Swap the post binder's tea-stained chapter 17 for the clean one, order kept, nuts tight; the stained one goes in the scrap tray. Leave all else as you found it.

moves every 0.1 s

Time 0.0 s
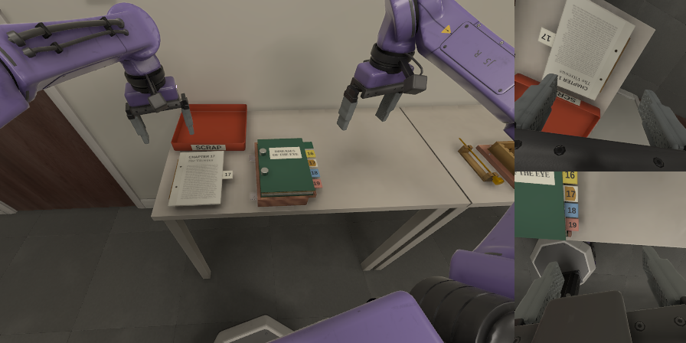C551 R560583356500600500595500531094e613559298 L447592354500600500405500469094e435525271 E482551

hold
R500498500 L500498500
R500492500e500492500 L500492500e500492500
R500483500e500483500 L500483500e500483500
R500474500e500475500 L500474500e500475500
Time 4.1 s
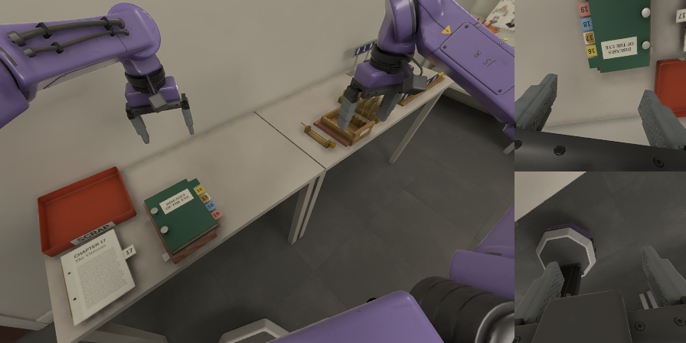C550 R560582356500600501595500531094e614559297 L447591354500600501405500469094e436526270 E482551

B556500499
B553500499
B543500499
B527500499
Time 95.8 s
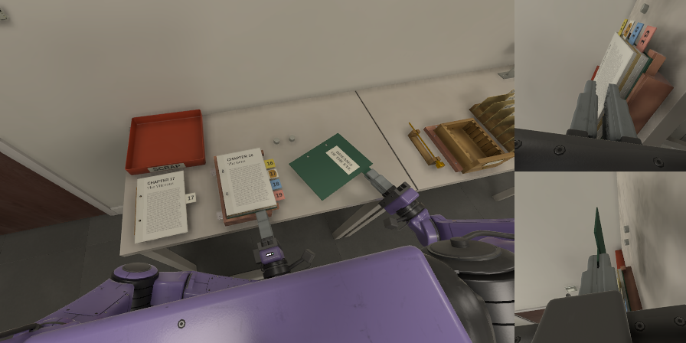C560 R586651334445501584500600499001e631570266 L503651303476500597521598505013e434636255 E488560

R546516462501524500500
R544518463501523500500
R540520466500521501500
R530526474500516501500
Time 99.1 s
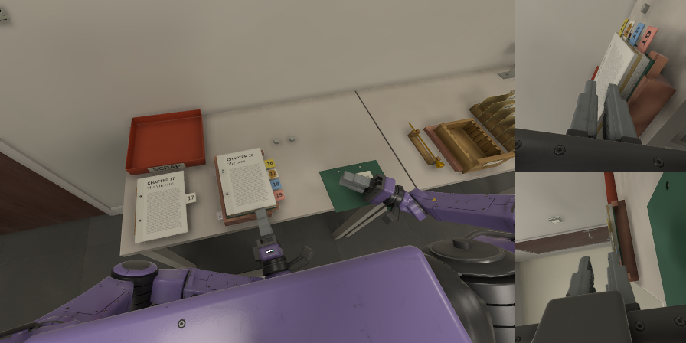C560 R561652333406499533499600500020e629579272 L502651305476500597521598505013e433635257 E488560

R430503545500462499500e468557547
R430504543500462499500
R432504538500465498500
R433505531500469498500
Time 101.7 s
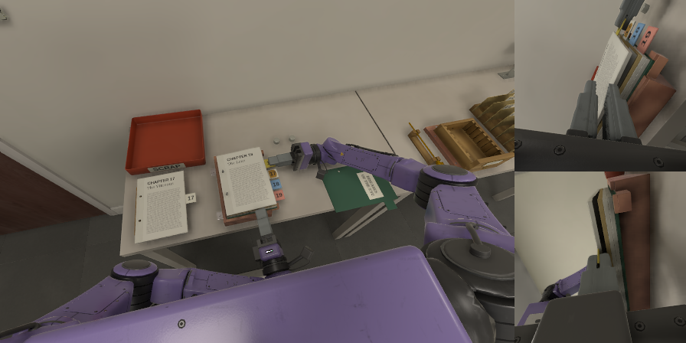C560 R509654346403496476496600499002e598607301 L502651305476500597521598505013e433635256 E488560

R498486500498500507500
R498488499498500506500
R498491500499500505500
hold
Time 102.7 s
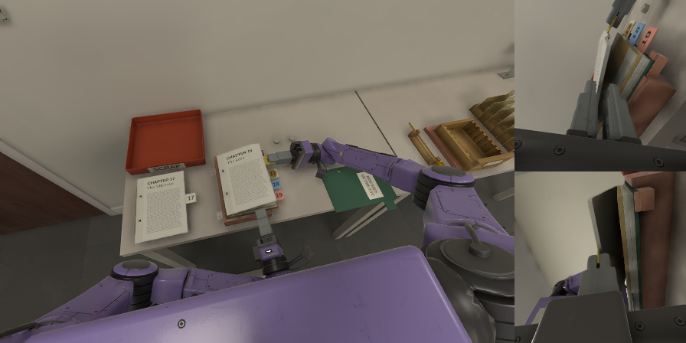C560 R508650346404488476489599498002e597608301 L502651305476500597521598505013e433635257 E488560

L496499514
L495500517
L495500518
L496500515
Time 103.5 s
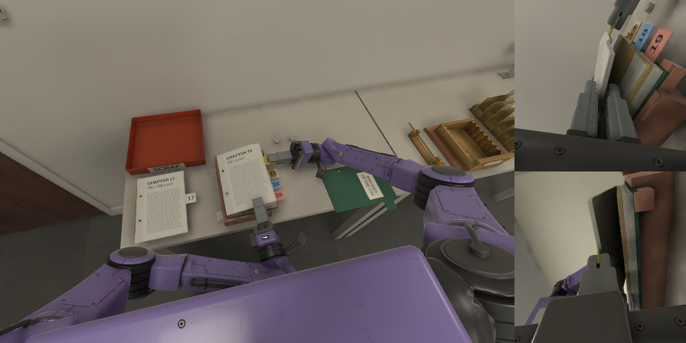C560 R508650346404488476489599498002e597608301 L500651313476500597521598505013e432632263 E488560

hold
L500500500500500500487
hold
hold
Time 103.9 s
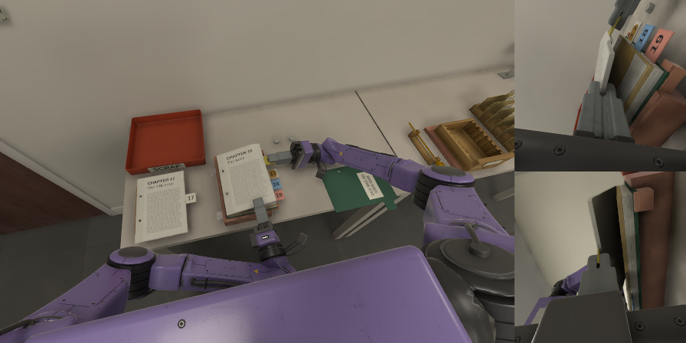C560 R508650346404489476489599498002e597608301 L500651313476500597521598505004e432632263 E488560

R500499499499500500500
hold
R500500499 L500501500499501502500
R500501500500500499500 L500502500499500504500
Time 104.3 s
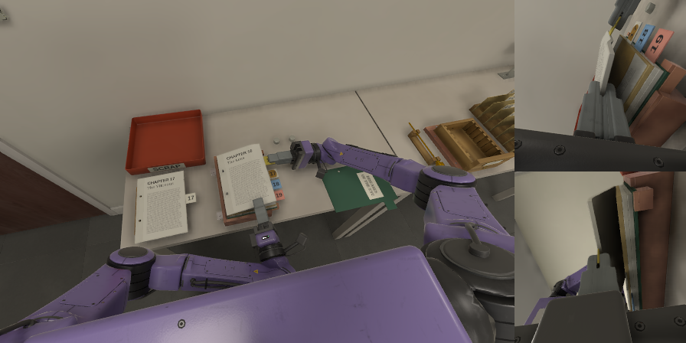C560 R508650346403489476489599498002e598607301 L500651313476500597520598505004e432632263 E488560

R500503500 L500503500498500507500
R500504500500500498500 L501503500497500509500
R501505500500500497500 L501503500497500511500
R501505500500500496500 L500503500497500512500
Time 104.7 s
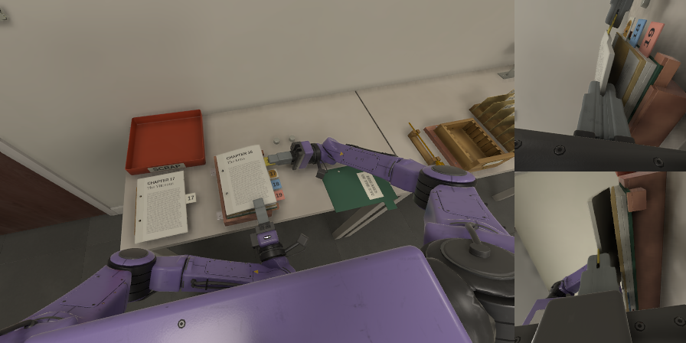C560 R508651346403492476492600498002e598607301 L500652313476500597510599503004e432632262 E488560

R500505500501500496500 L500504500497501512500
R500505500501500497500 L500503500497501511500
R500503500501500497500 L500501500497500510500
R500500500 L500498500498500508500
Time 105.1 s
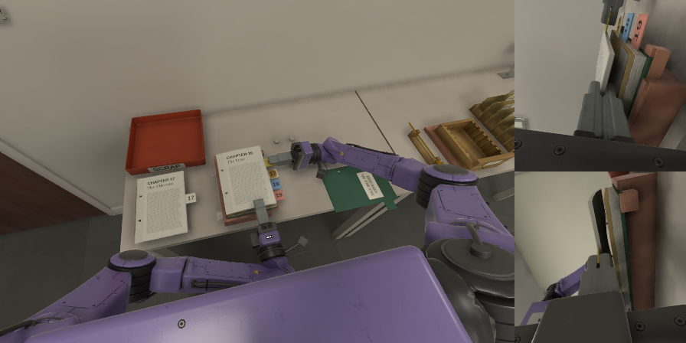C560 R509653346403496476496600499002e598607301 L500653313476500597498600499004e432633261 E488560

R500496500 L500494500
R500493499500500499500 L500492500499501503500
R500491499 L500491500
R499492499 L500491500
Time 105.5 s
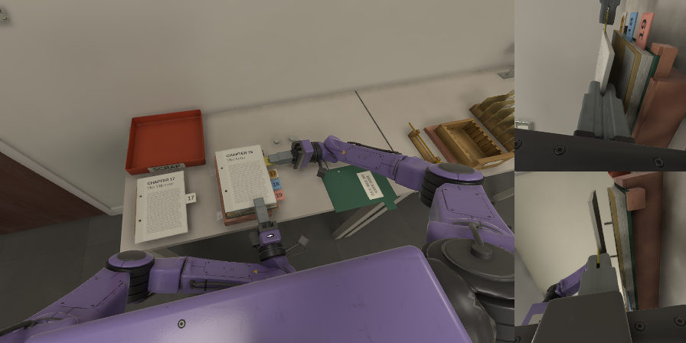C560 R509651346403497477497600499002e599605301 L500650313476500597494600498004e431633261 E488560

R499493500 L500493500
R499495500 L500495500
hold
hold
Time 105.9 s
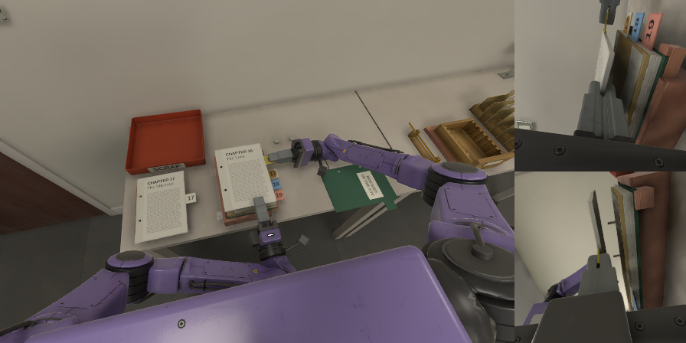C560 R509649346403497476497600499002e600604301 L500649313476500597494600498004e431633261 E488560

hold
R500498499500499501500 L500497500501500498500
R499495499500499503500 L500495500502500495500
R499489499499499507500 L501489500503500490500
R499485499498500511500 L501485500504501486500
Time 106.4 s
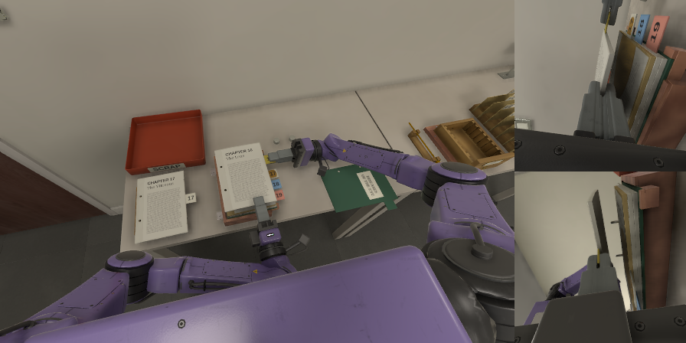C560 R508648346403495476495600499002e600604301 L500648313476500597497600499004e431633261 E488560

R499481500497500513500 L502481500504501483500
R499480500497500514500 L502480501504501483500
R499483500497500511500 L502483501504501486500
R499487499498500509500 L501488500503501489500
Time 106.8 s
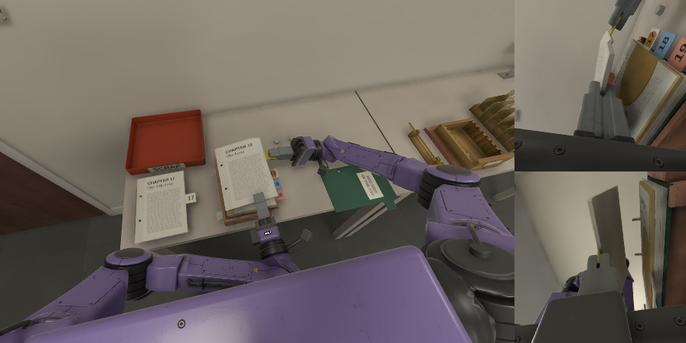C560 R508642346405480476480598495002e599607301 L501641313476500597517599504004e431632262 E488560

hold
R499496499 L501497500501501497513
hold
hold
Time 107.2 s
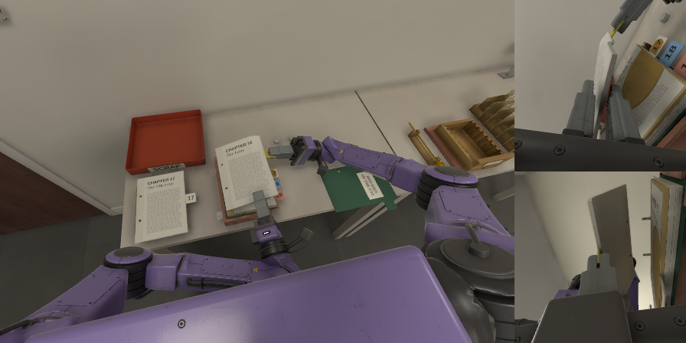C560 R508640346406475477476597494002e598607300 L501640313476500597522597506017e431631263 E488560

hold
L500500499
L500500496
R501499500 L502500491
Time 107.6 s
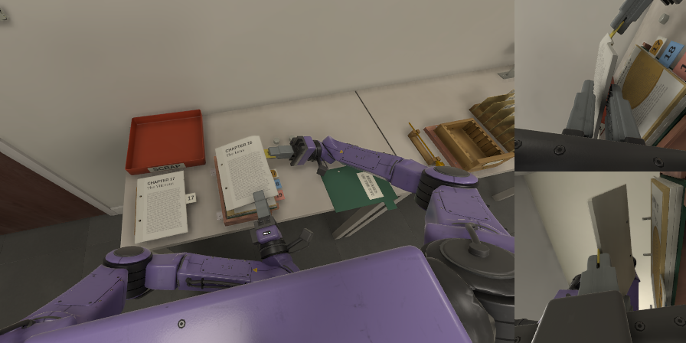C560 R508640346406475477476597494002e598607300 L501640313476500597522597506017e431631263 E488560

R504498502500502500500 L504500483
R510497505500503500500 L505500478
R519495511500506500500 L505501477
R528493515500509500500e517495489 L504503482
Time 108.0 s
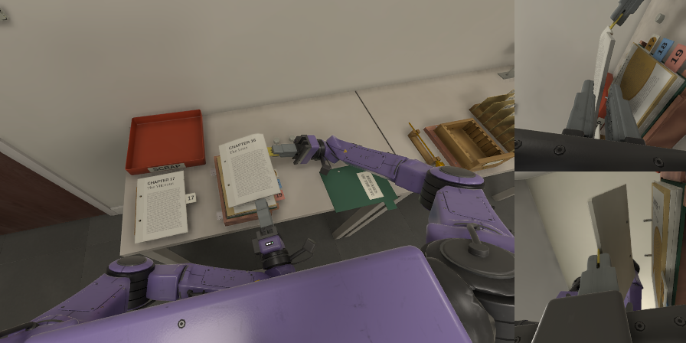C560 R512639348405476480476597495002e600606300 L503640306476500597522597505017e432634258 E488560

R535491517499513500500 L502504489
R540492514499515501500 L501505494
R543494508500518501500 L500505497
R545497502500520501500 L499506498
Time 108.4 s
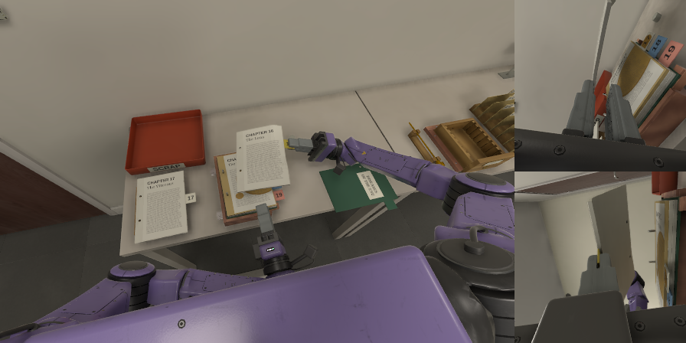C560 R524637352403475497475597499002e608603294 L503641304476500597522597506017e432635256 E488560

R547500496500523500500 L499506499
R548501493500524500500 L499506499
R549501492500524500500 L500505499
R548501492500524500500 L500506499500500500496
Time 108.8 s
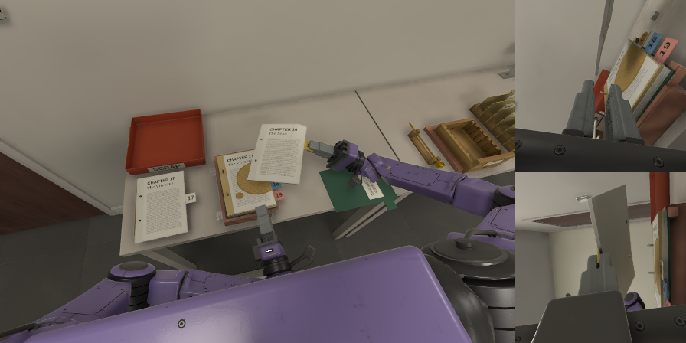C560 R540637351406475523476597506002e619596283 L503643304476500597522597506017e432636256 E488560

R548501492500524500500 L499507500
R548501491500524500500 L499509501
R548502489501524500500 L499512501
R546504486501523500500 L499514502
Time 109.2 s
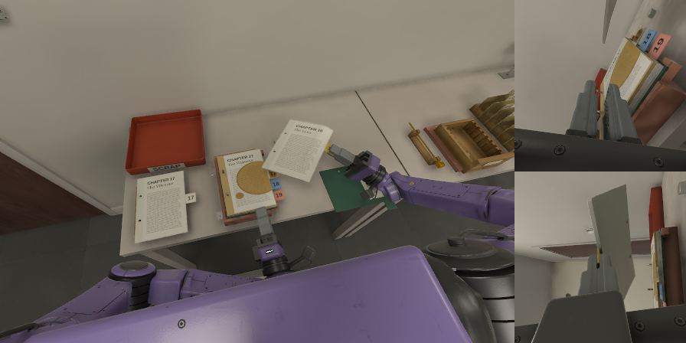C560 R554637349414476545478597511002e626586276 L503646304476500597522597506013e432635256 E488560

R543507480500523500500 L499515502
R540510475500524501500 L499515502500500501500
R538512470500524501500 L499512501
R537513467501524500500 L500509501
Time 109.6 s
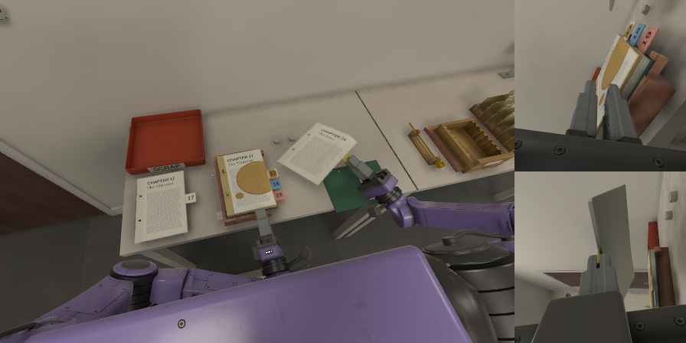C560 R569641340432475569482597517002e629580271 L502651304476499597521598506013e433635257 E488560

R537514465500524500500 L500505500
R536514464500524500500 L500503500499500500500
R536514463500524500500
R536514463501523500500
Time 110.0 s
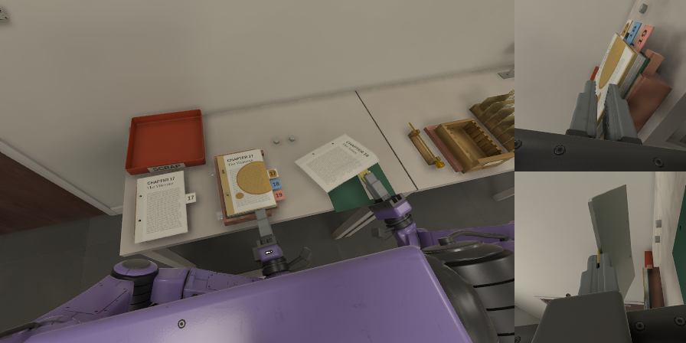C560 R581645329453476585488597521002e629578269 L502652305476500597521598505013e433635257 E488560

R535514464501523500500
R533516466501522501500
R527521472499518501500
R520526479498513500500e497523494
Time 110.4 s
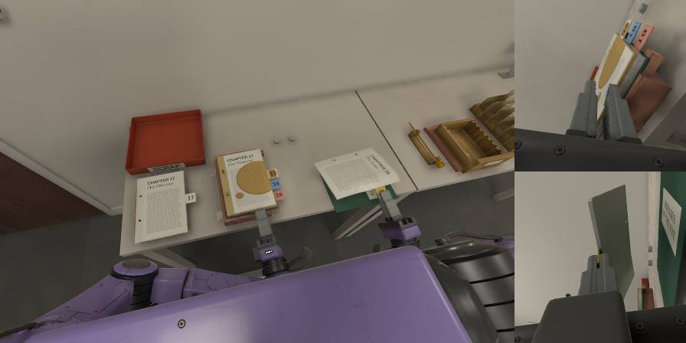C560 R592651318474476594494597523002e629582268 L502652305476500597521598505013e433635257 E488560

R511529487495507499500
R505529494492504498500
R502528497490501498500
R500526498488500498500
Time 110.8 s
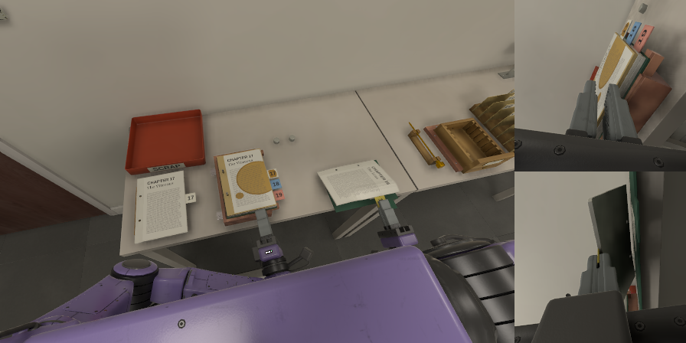C560 R594659316478483596496599516002e628587266 L502652305476500597521598505013e433635257 E488560

R500525497488500498500
R500523496488500498500
R500519497490500498500
R500514498493500498500
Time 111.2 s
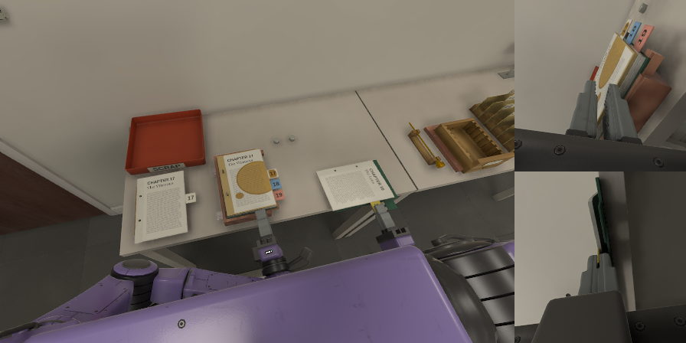C560 R594667315478497597499600503002e628588266 L502652305476500597521598505013e433635257 E488560

R500508499496500499500
hold
R500501500499500500500
hold
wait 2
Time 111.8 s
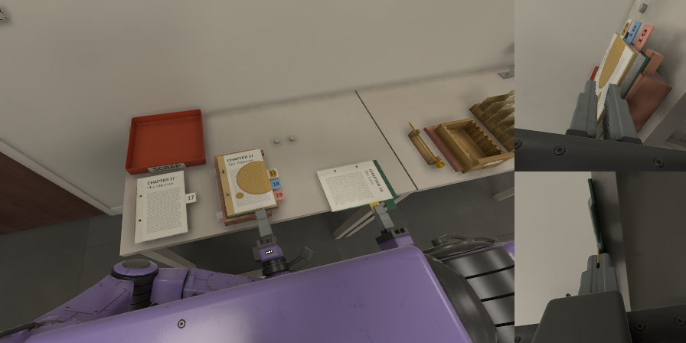C560 R594668315478499597500600501002e628588267 L502652305476500597521598505013e433635257 E488560

R500501500499500500518
hold
hold
hold
R500499498
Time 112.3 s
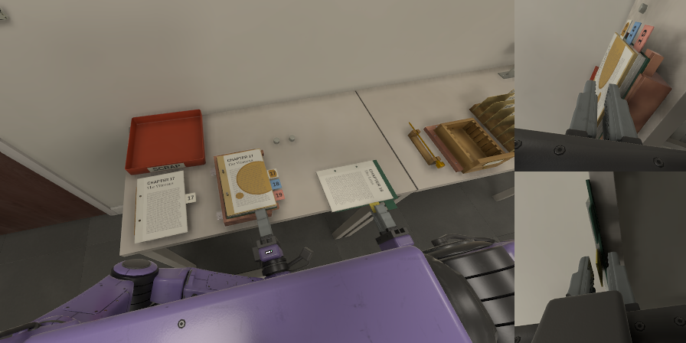C560 R594669315478500597500600500020e628588266 L502652305476500597521598505013e433635257 E488560

R501499493
R503497486500499500500
R505494478500498500500
R503483477500494500500
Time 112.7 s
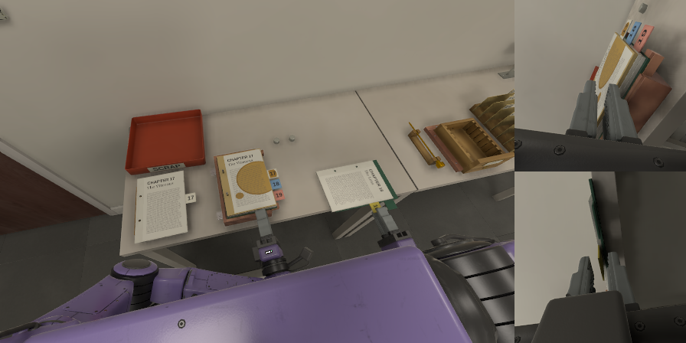C560 R595668311477500597500600500020e629587266 L502652304476500597521598505013e433635257 E488560

R498469481500489500500
R487457492501482500500
R475453503500475500500
R462460515500469500500
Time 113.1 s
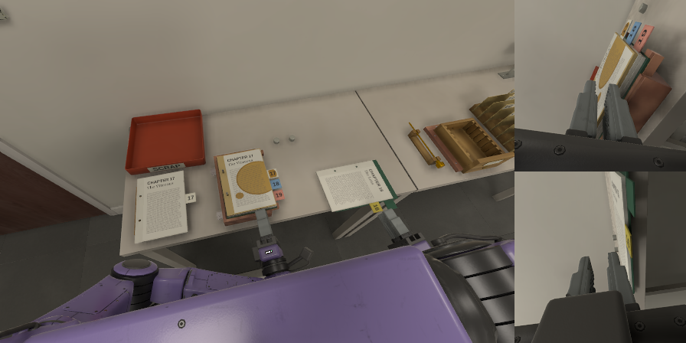C560 R592657307462500592500600500020e630575267 L502652305476500597521598505013e433635257 E488560

R452472524500465499500
R445487531500462499500
R442497536500461498500
R441503538500460498500
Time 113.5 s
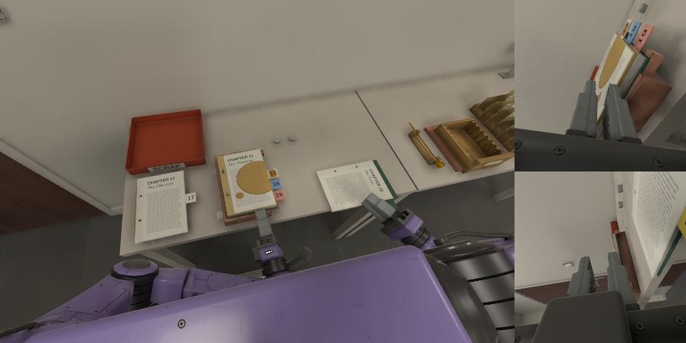C560 R576650316429500570500600499020e630568268 L502652305476500597521598505013e433635257 E488560

R441505538500460498500
R442507538499460498500
R443507538499461497500
R445507539499462497500e483560520
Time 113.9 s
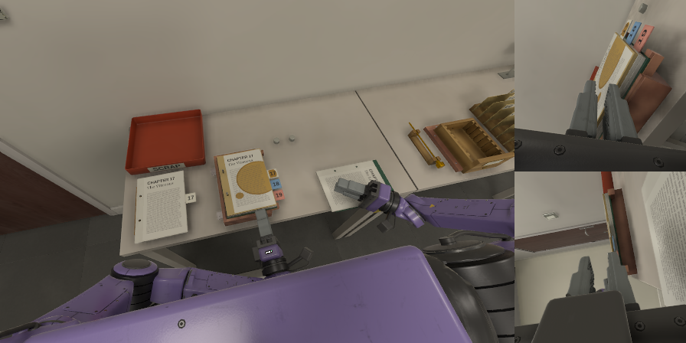C560 R557651327405501533501600500020e629579271 L502652305476500597521598505013e433635257 E488560

R446507538500462497500e472565531
R447507535499464496500e463563538
R447508530499467496500
R446508521499473496500
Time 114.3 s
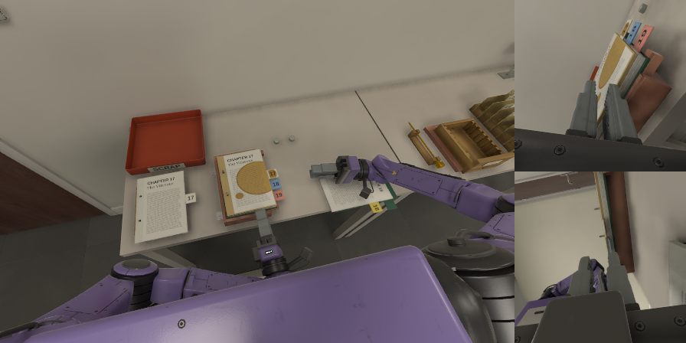C560 R539654339400503492503600501020e618599282 L502652304476500597521598505013e433635257 E488560

R445509509499482498500
R448508499
R452507492500496499500
R458505490e489511503
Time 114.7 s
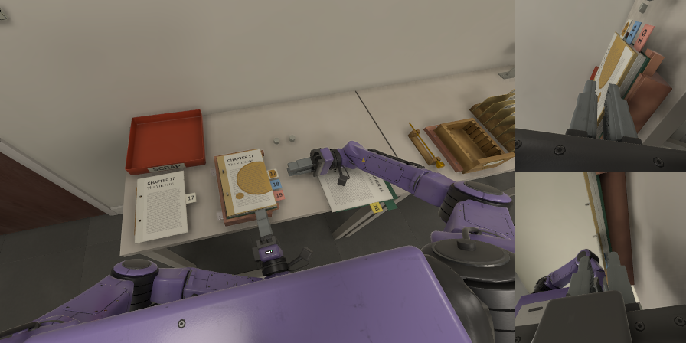C560 R524656341403505476505600501020e608607291 L503652304476500597521598505013e434635257 E488560

R464503491
R472503493
R480501495
R489501497
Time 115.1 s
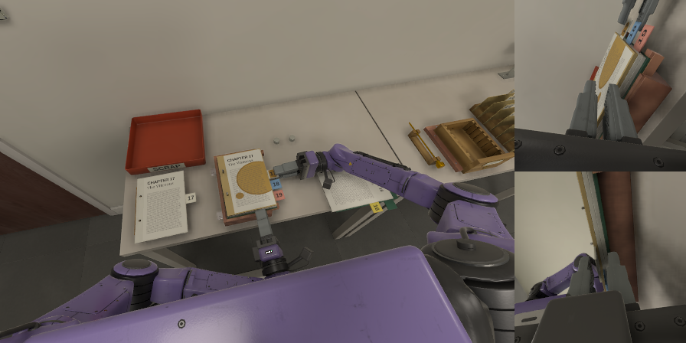C560 R512657338403506476505600501020e605610292 L502652305476500597521598505013e433635257 E488560

hold
hold
R499500500
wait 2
R500500500500500500480
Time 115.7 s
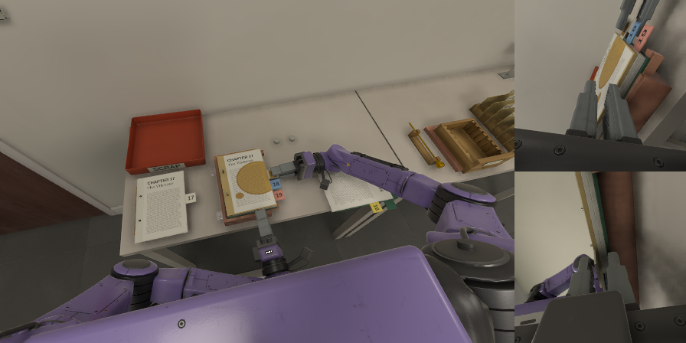C560 R511657338403506476505600501020e605610292 L502652305476500597521598505013e433635257 E488560

hold
hold
L500500501
R501504499500500499500
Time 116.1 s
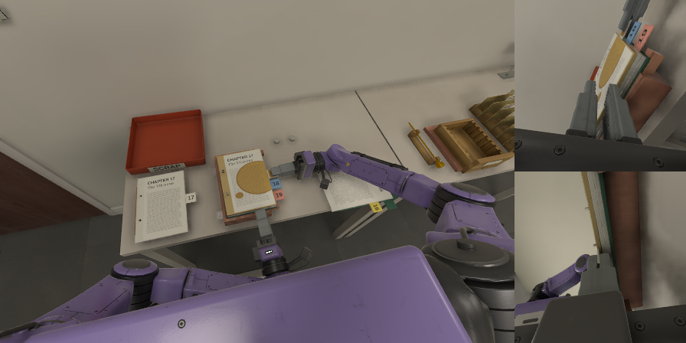C560 R511656338403504476504600501002e604610292 L502652305476500597521598505013e433635257 E488560

R501502499500500499500
R500498499500500501500
R500493499499500503500
R499488499498500505500
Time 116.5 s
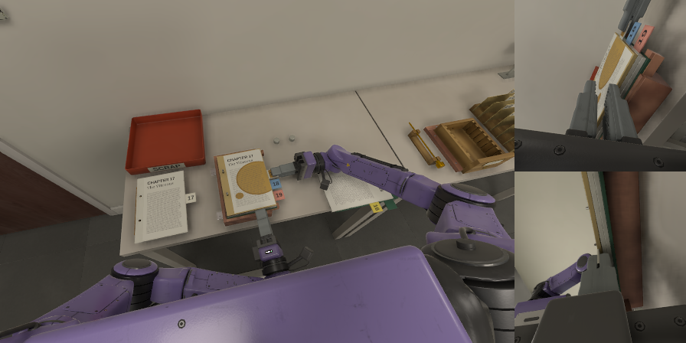C560 R511656337403502476502600501001e604611292 L503652305476500597521598505013e433635257 E488560

R498484500498500507500
R498486499498500507500
R498488500499500506500
R499493500
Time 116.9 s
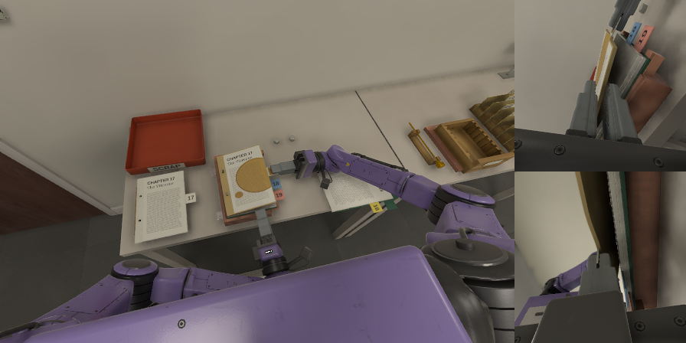C560 R510651337403494476495600498001e604611291 L503652305476500597521598505013e433635257 E488560

R499496500500500502500
hold
hold
hold
L499500501
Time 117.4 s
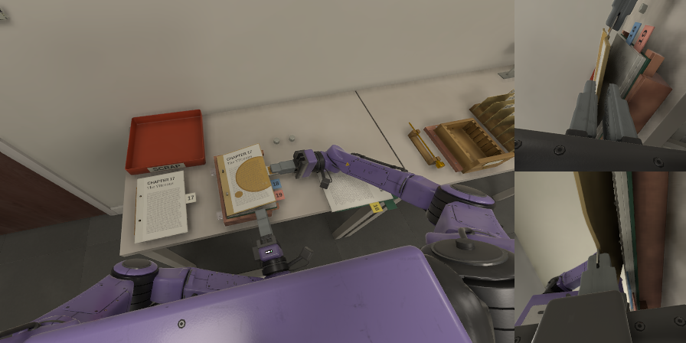C560 R510650337403493476493600498001e604611291 L502652305476500597521598505013e433635257 E488560

L499499504
L497499509
L496499514
L496500517
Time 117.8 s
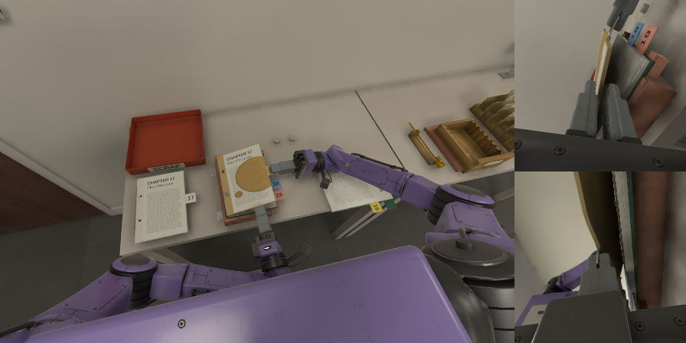C560 R510650337403493476493600498001e604611291 L502652308476500597521598505013e433634259 E488560

L496500518
L496500515
L497499512
hold
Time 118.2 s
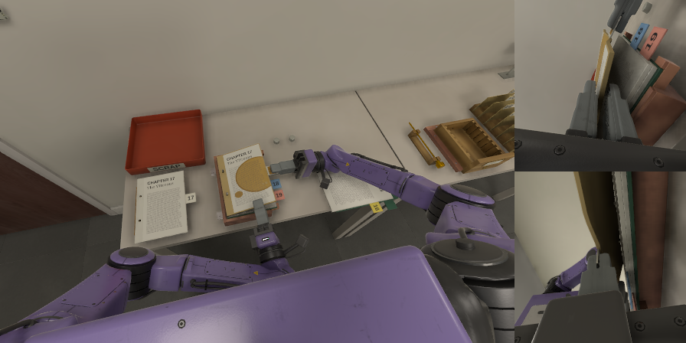C560 R510650337403493476493600498001e604611291 L501652312476500597521598505013e432632263 E488560

hold
hold
L500500500
L500500500500500500487
hold
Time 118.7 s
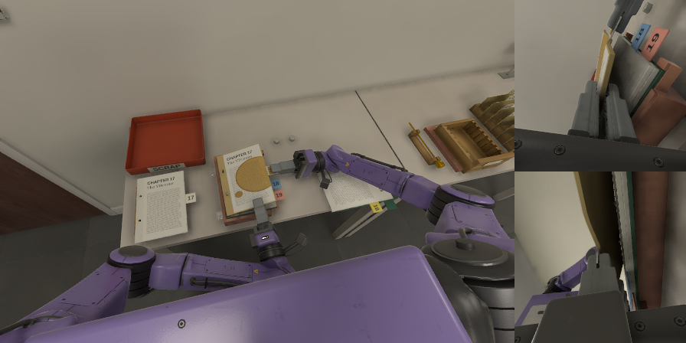C560 R510650337403493476493600498001e604611291 L500652313476500597521598505004e432631263 E488560

hold
hold
L500501500500500501500
R500500500 L500501500500500502500
R500502500 L500502500499500505500
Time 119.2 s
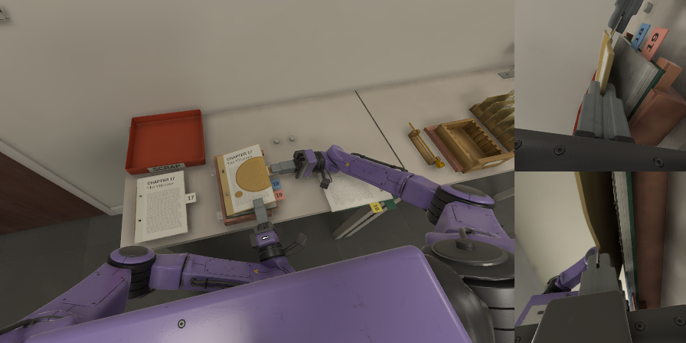C560 R510651337403493476493600498001e604611291 L500652313476499597520598506004e432631263 E488560

R501504500500500499500 L500503500498500508500
R501505500 L500504500497500510500
R501506500500500498500 L500504500497500512500
R501507500500500498500 L500504500496500513500
